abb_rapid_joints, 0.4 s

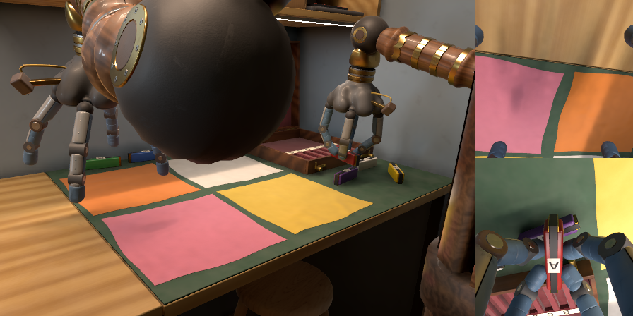R joints -33 -14 22 120 3 -99 -28, 467 -209 80, 14 -1 -99, 76 64 10, 28, tips 0 -25 177, 23 1 177, 2 23 177, -23 -1 177. L joints -46 -23 53 125 18 -102 -113, 438 386 128, 14 2 -99, 40 91 8, 195, tips 0 110 179, 110 0 179, 0 -110 179, -110 0 179. Torso joints 550. Base. Camera -223 471 324, 85 -46 -28, -47 -88 3
T_ROB_R: MoveAbsJ [-33.1,-14.2,22.3,119.6,2.9,-98.6,-27.5], vmax, fine, tool0;
T_ROB_R: g_MoveTo 27.7;
T_ROB_R: Set_thumb [0.0,-24.5,177.3];
T_ROB_R: Set_index [23.3,0.7,176.7];
T_ROB_R: Set_middle [1.5,22.8,177.0];
T_ROB_R: Set_ring [-23.0,-1.1,176.9];
T_ROB_L: MoveAbsJ [-45.7,-23.5,53.5,125.2,18.3,-101.7,-112.9], vmax, fine, tool0;
T_ROB_L: g_MoveTo 195.4;
T_ROB_L: Set_thumb [0.0,109.7,178.8];
T_ROB_L: Set_index [109.8,0.0,178.8];
T_ROB_L: Set_middle [0.0,-109.8,178.8];
T_ROB_L: Set_ring [-109.8,0.0,178.8];
Set_torso [549.6];
Set_base [0.0,0.0,0.0];

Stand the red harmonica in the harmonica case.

T_ROB_R: MoveAbsJ [-34.4,-9.2,24.7,115.6,3.1,-99.3,-40.4], vmax, fine, tool0;
T_ROB_R: g_MoveTo 12.5;
T_ROB_R: Set_thumb [0.0,-17.2,173.5];
T_ROB_R: Set_index [14.2,-7.3,171.7];
T_ROB_R: Set_middle [-7.5,12.8,172.0];
T_ROB_R: Set_ring [-12.9,6.7,171.9];
Set_base [0.2,-0.1,0.0];
